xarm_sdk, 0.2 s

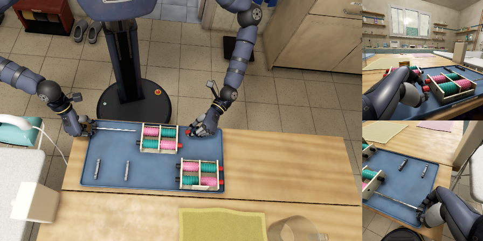R 402 -211 34, -13 55 -82, 89 -30 -35, 4, tips 16 33 124, 16 59 126, 7 45 62, -10 42 56, -22 42 51. L 527 149 45, 2 -76 -65, -87 30 -38, 5, tips 16 -33 124, 16 -60 125, 7 -45 63, -10 -43 56, -22 -42 51. Camera 856 -84 937, -39 22 -89, 31 95 10
right.set_servo_cartesian([401.9, -211.2, 34.2, -157.3, -26.7, 60.5])
right.set_gripper_position(38)
right.move_thumb(15.6, 32.8, 124.1)
right.move_index(15.6, 59.3, 125.7)
right.move_middle(6.6, 44.7, 62.4)
right.move_ring(-10.0, 42.1, 56.1)
right.move_little(-21.9, 41.9, 50.8)
left.set_servo_cartesian([526.6, 149.4, 45.2, -149.8, -41.4, -130.2])
left.set_gripper_position(43)
left.move_thumb(15.7, -32.6, 124.0)
left.move_index(15.6, -59.8, 125.0)
left.move_middle(6.8, -45.1, 63.0)
left.move_ring(-10.0, -43.2, 55.6)
left.move_little(-21.9, -41.6, 50.5)

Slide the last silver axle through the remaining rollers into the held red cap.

right.set_servo_cartesian([405.9, -201.8, 33.4, -157.6, -26.4, 61.1])
right.set_gripper_position(0)
right.move_thumb(17.2, 48.9, 118.7)
right.move_index(19.1, 42.3, 118.7)
right.move_middle(6.6, 44.7, 62.2)
right.move_ring(-10.5, 41.7, 56.8)
right.move_little(-21.6, 41.9, 50.7)
left.set_servo_cartesian([526.7, 149.5, 45.5, -149.8, -41.4, -130.2])
left.set_gripper_position(0)
left.move_thumb(16.8, -45.6, 120.0)
left.move_index(17.6, -47.5, 120.9)
left.move_middle(6.7, -45.2, 63.1)
left.move_ring(-10.3, -42.6, 55.6)
left.move_little(-21.5, -41.6, 50.5)
